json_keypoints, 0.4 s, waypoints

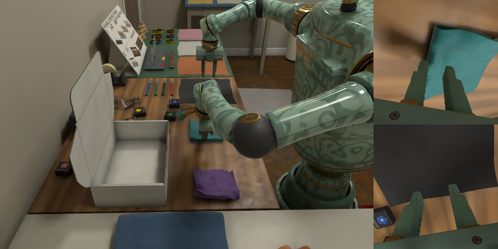R 418 -372 112, 0 -1 -100, -100 2 0, 35. L 455 -39 41, 0 -35 -94, -1 -94 35, 21. Base. Camera 527 785 648, -1 -82 -57, -100 1 0
{"right": {"points": [417.9, -370.9, 231.6, 445.3, -372.1, 111.7, 390.6, -371.3, 111.6]}, "left": {"points": [455.8, 3.4, 153.4, 454.9, -58.2, 48.3, 455.5, -19.4, 33.7]}, "base": [0.0, 0.0, 0.000]}

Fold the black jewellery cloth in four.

{"right": {"points": [417.9, -371.3, 231.6, 445.3, -372.4, 111.6, 390.5, -371.6, 111.6]}, "left": {"points": [454.6, -37.7, 193.5, 452.7, -60.1, 73.4, 456.1, -13.8, 73.7]}, "base": [-0.1, 0.0, 0.000]}
